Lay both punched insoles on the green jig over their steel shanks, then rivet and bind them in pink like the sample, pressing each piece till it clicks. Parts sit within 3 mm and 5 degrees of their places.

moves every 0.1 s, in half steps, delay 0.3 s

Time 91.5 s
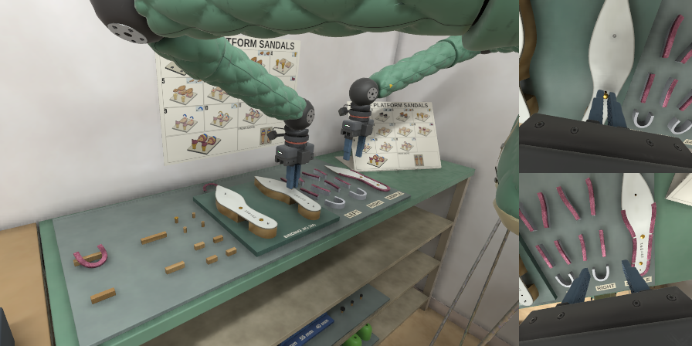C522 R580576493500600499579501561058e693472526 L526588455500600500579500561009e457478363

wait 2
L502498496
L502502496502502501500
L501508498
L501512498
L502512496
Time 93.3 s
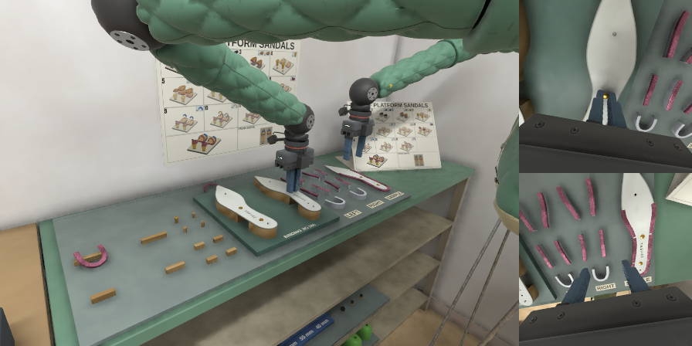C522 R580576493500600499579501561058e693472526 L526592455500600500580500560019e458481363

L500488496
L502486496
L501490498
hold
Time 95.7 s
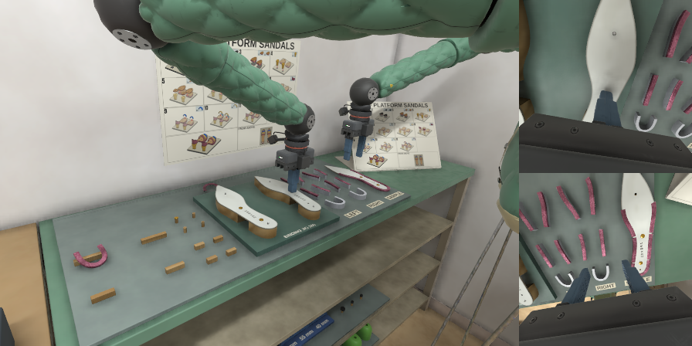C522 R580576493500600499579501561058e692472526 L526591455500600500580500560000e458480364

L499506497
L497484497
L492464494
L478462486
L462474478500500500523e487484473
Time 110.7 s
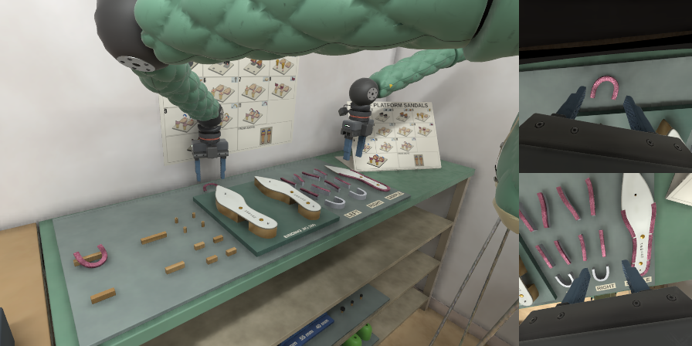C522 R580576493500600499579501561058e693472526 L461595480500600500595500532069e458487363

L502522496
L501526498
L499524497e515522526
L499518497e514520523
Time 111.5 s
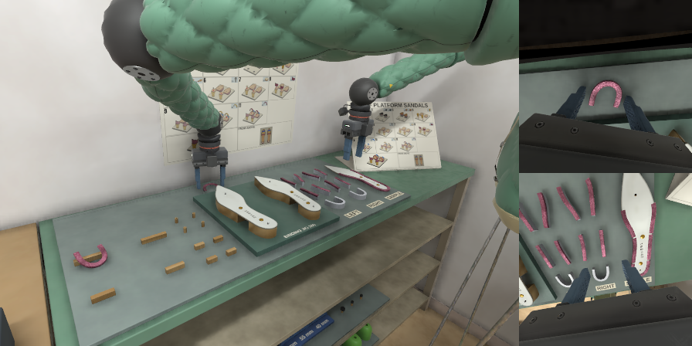C522 R580576493500600499579501561058e693472526 L460603480500600500595500532069e459491365

hold
hold
hold
hold
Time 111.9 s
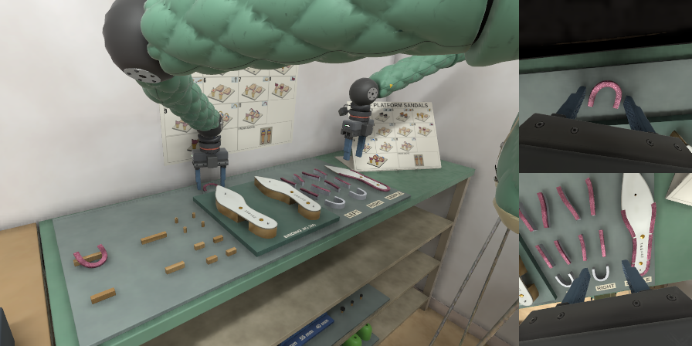C522 R580576493500600499579501561058e693472526 L461603480500600500595500532055e459491365

L499498497500500500491
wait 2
L504488495500502500500
L509476493500508500500
L521452485502522501500
L534430475500536500500
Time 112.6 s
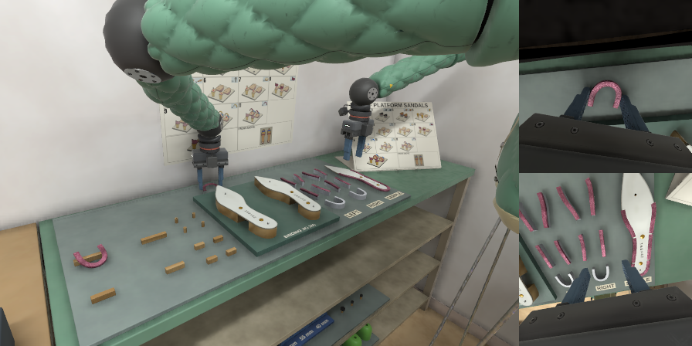C522 R580576493500600499579501561058e692472526 L461602480500600500595500531055e459491365

L549426466500554500500e489460485
L564440460500570500500e491464485
L573464455500578500500e493484486
L576484453498582499500e496496490
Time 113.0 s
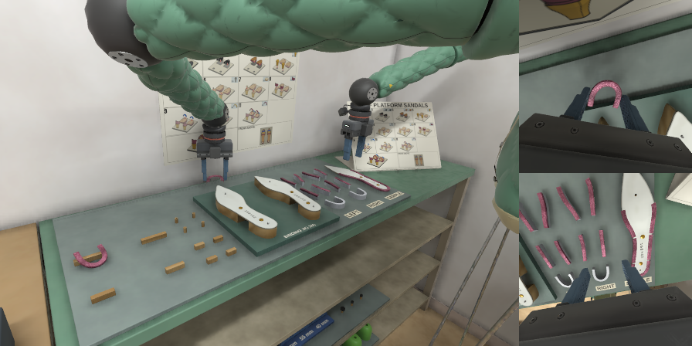C522 R580576493500600499579501561058e693472526 L468590476500600500600500505055e456483359

L576496452498584499500e498500495
L576498453498582499500e499500497
L578498452500584500500e499498497
L576496453500582500500
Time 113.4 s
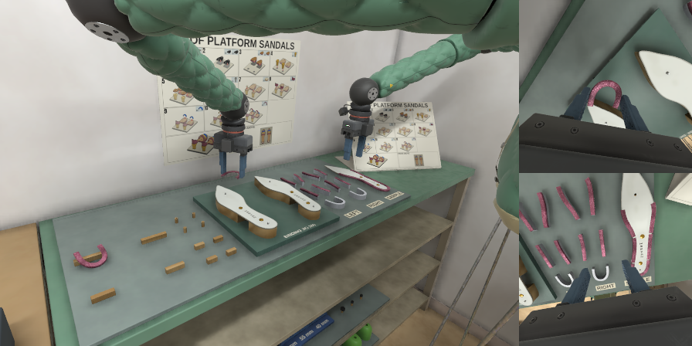C522 R580576493500600499579501561058e692472526 L484586466500600500585500448055e453477354

L578496452500584500500
L576500452498584499500e501500507
L574498453498582499500e502496510
L578496452500584500500e506494516
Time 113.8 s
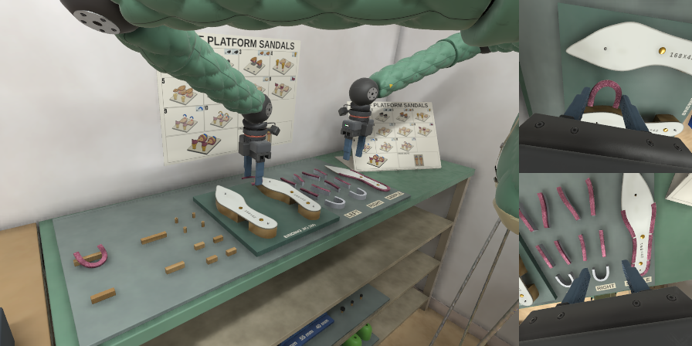C522 R580576493500600499579501561058e693472526 L501586456499600500537501407055e453476352

L576498452500584500500e506498516
L576498452500584500500e508498518
L576498453499582497500e510494524
L573498455498580499500e512492529
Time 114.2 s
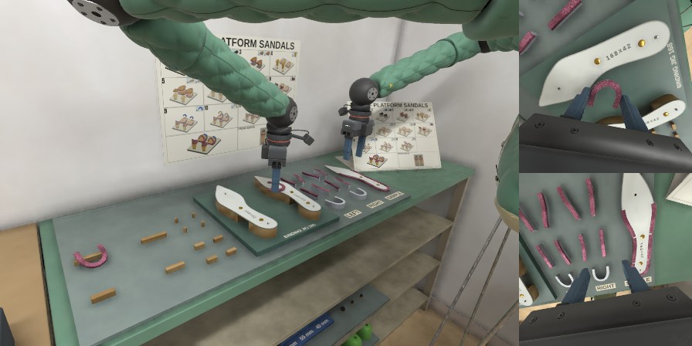C522 R580576493500600499579501561058e692472526 L517586446499600500476500403055e453473353

L564500460500570500500e511498526
L554504464500560500500e510500524
L537508474500540500500
L521512485500522500500
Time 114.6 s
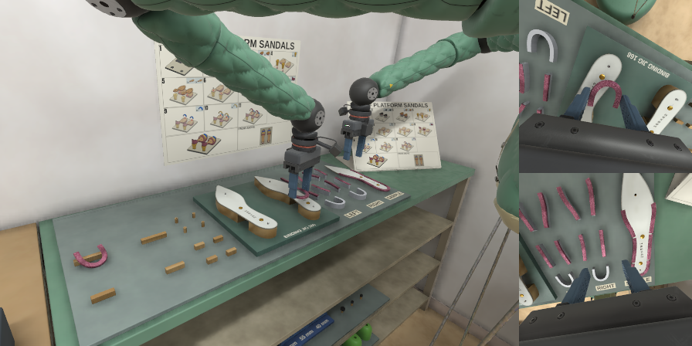C522 R580576493500600499579501561058e692472526 L532586437500600500426500433055e455470358

L509510493501510498500
L504508495
L500502496500500500500
hold
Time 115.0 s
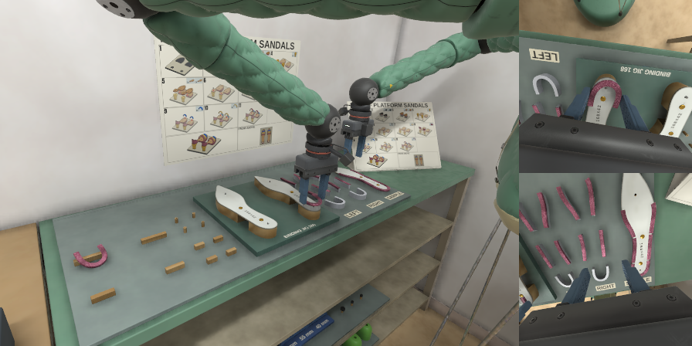C522 R580576493500600499579501561058e692472526 L538589434500600500413500450055e456471360

L501498498
hold
hold
hold
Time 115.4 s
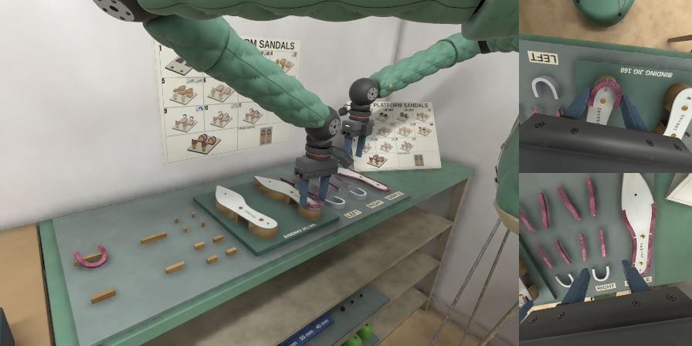C522 R580576493500600499579501561058e692472526 L538589434500600500413500450055e456472360

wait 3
L502500496
L502504494500502500500
L500508496
L499510497
L501510498
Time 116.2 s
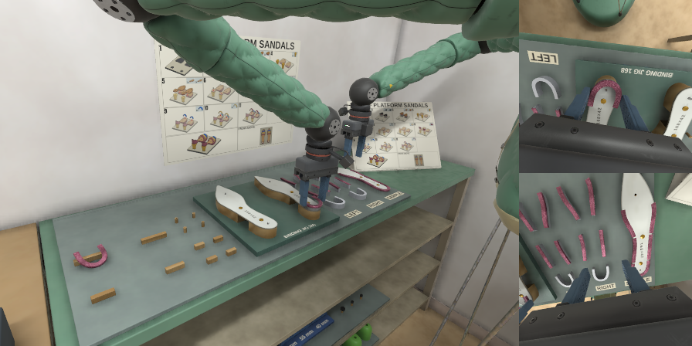C522 R580576493500600499579501561058e692472526 L538590434500600500413500450055e456472361

L501506498
hold
hold
hold
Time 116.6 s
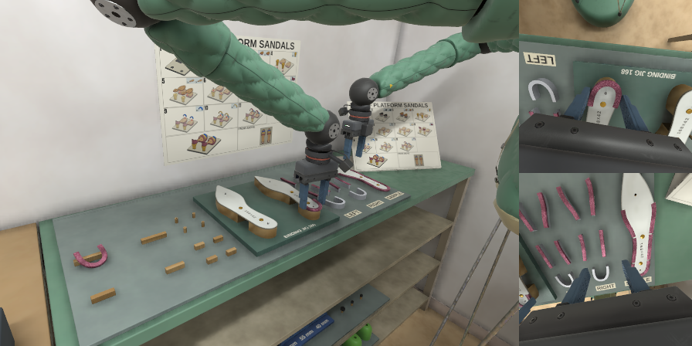C522 R580576493500600499579501561058e692472526 L538592434500600500413500451055e456474361

hold
hold
L499498497500500500510
L499498497500500500507
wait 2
L501494498
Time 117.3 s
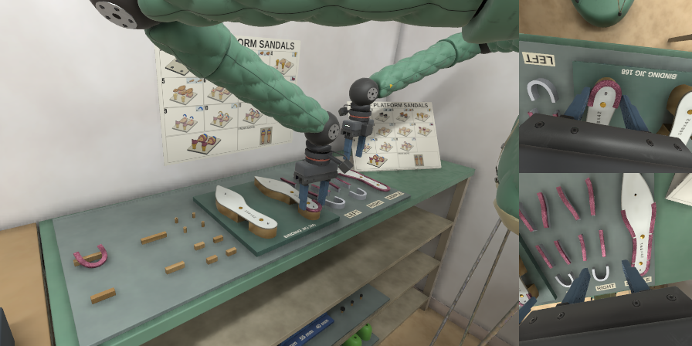C522 R580576493500600499579501561058e692472526 L538592434500600500413500451056e456474361

L501486498
L502484496500500500472
L502490494
L503496493
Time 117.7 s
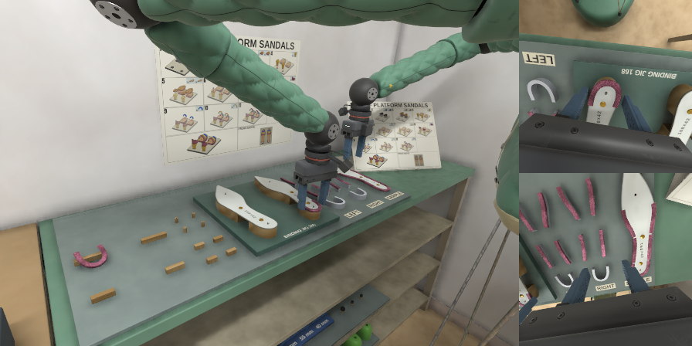C522 R580576493500600499579501561058e692472526 L538591434500600500413500451062e456473361

L504496491
L504498491
L503498493
L502500494
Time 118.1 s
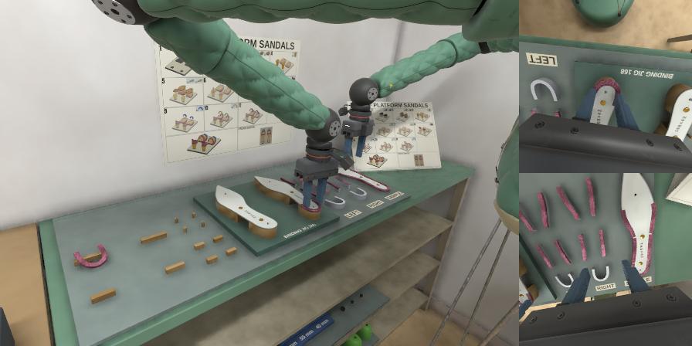C522 R580576493500600499579501561058e692472526 L538590433500600500413500451034e456472360

L502502496
L501510498
L501518498
L499520497
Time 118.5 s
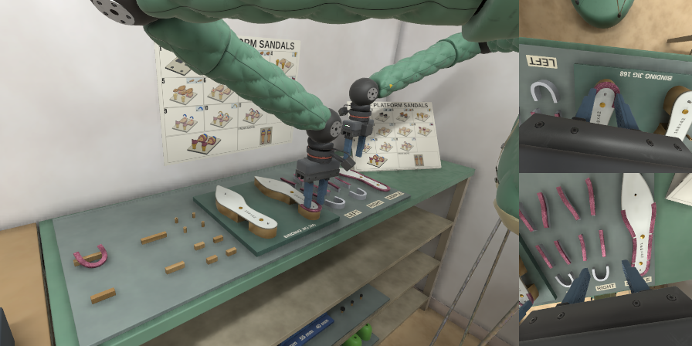C522 R580576493500600499579501561058e692472526 L539591432500600500413500451034e456473360

L499526497
L499530497
hold
hold
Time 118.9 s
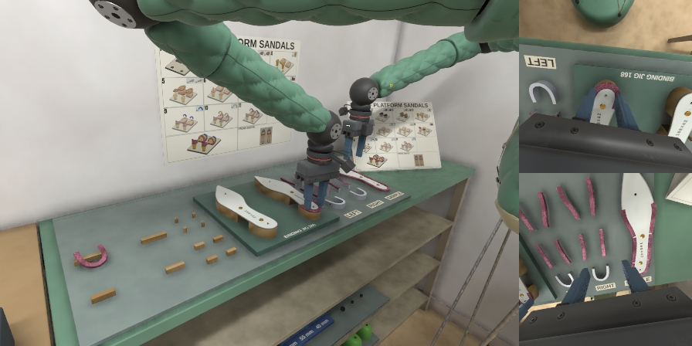C522 R581576493500600500579501561058e692472526 L539592432500600500413500451034e456474361

hold
hold
hold
L499520497
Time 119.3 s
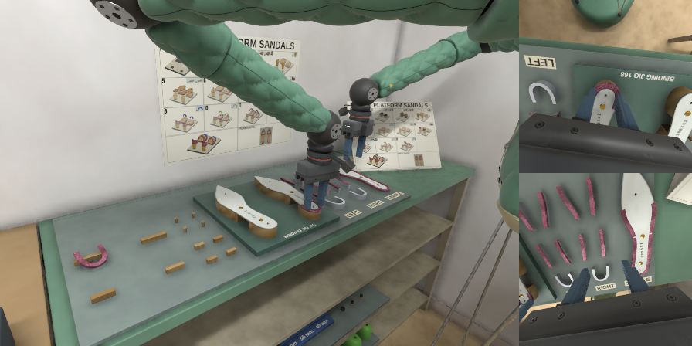C522 R580576493500600499579501561058e692472526 L539592432500600500413500451034e456474361

L499508497e502506505
L497486497e500488500
L492464494502500501500e496474490
L478460484
L457472473502498501534
L429492462500494500500
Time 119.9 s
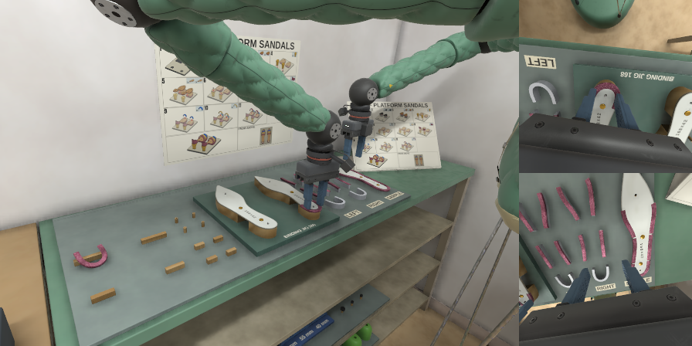C522 R580577494500600499579501561058e692473526 L538590433500600500413500451034e456471359

L404496454500492500500
L389500449500492500500e473488404
L378500445500490500500e476484397
L376498444500490500500
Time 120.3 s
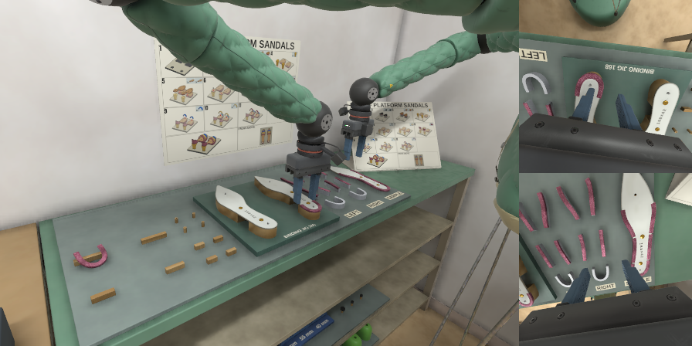C522 R580576493500600499579501561058e692472526 L526586427500600500414500448061e450467344

L380498444500490500500
L379498443499490502500e488512393
L380496444499492502500e493528393
L380498444500492500500e498528402
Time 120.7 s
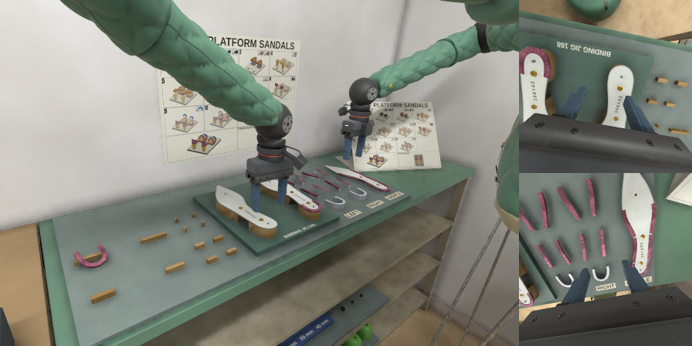C522 R580576493500600499579501561058e693472526 L500586416501600500418501442068e445464319

L377498442500490500500e502520408
L378500445501490503500e506538414
L380500446503490503500e508532419
L378498445507490505500
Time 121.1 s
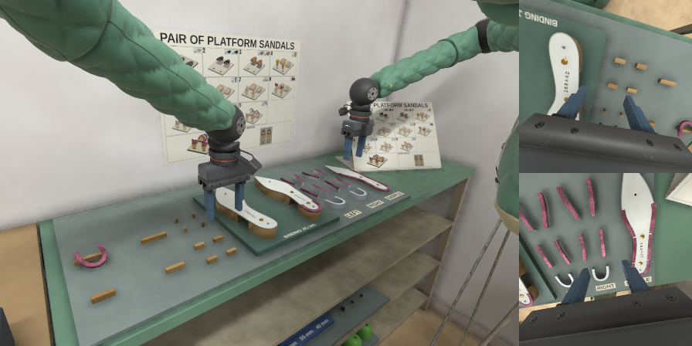C522 R580576493500600499579501561058e693472526 L474586404501600500422501437068e444468295

L377496447511490509500
L379500448516492513500
L378498449519492517500e515510443
L390502457518492518500e512508455
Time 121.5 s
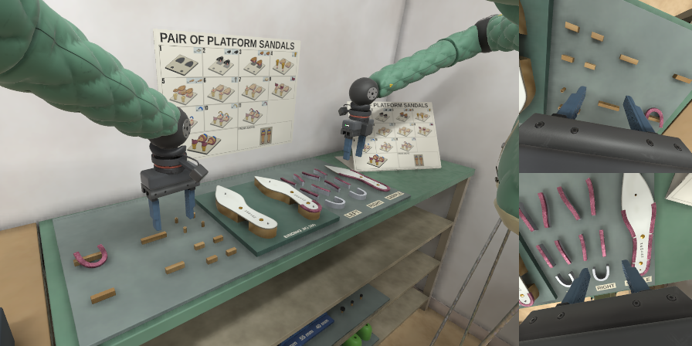C522 R580576493500600499579501561058e693472526 L447586393498600504427501431068e447473275

L404506465518492518500e510514465
L436522476517496516500e504516484
Re486504503 L462534488515498515500e502522496
L482532497512498512500
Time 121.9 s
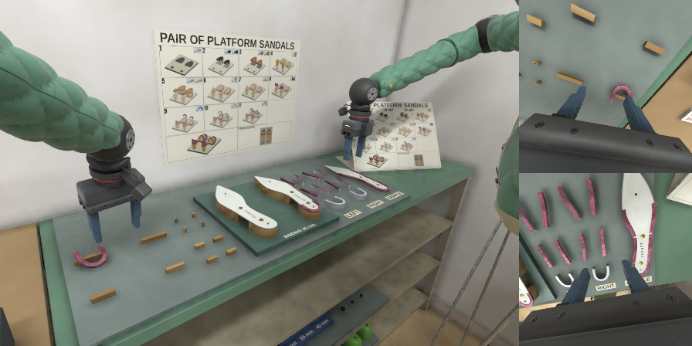C522 R580576493500600500579500561058e693472526 L421587383486598516431502427068e451475262

L496526498508500508500
L502512501
L504502500501500503500
hold
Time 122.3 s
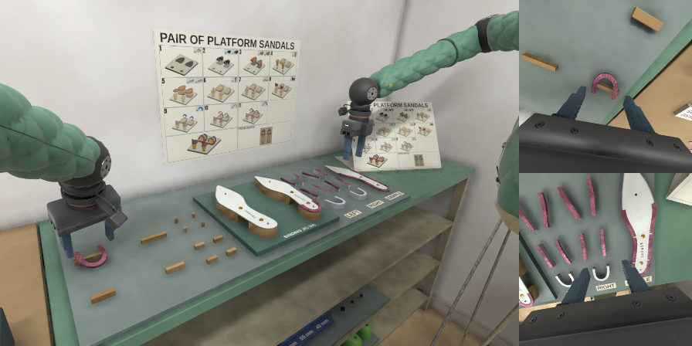C522 R580576493500600500579500561058e693472526 L413593380478594525433504426068e452478259

hold
L502498501
hold
hold
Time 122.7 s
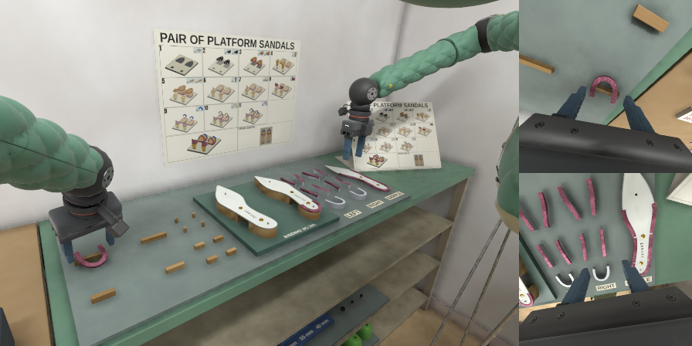C522 R580576493500600500579500561058e693472526 L413595380476593527432503427068e452479259

hold
hold
hold
L504494502
hold
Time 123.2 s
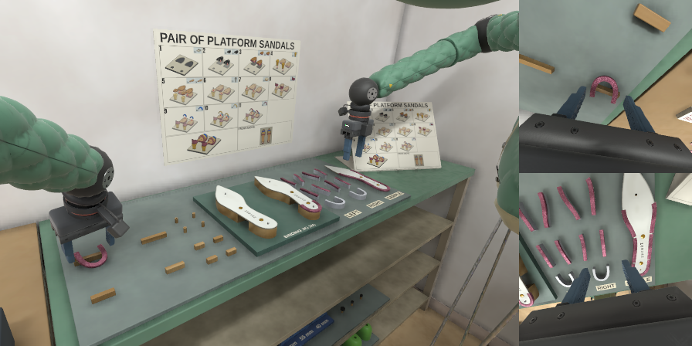C522 R580576493500600500579500561058e693472526 L413595381476593527432503427068e452479259

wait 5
L498498504499496502500
L495500507497494501500
L495506507497496501500
L497512503
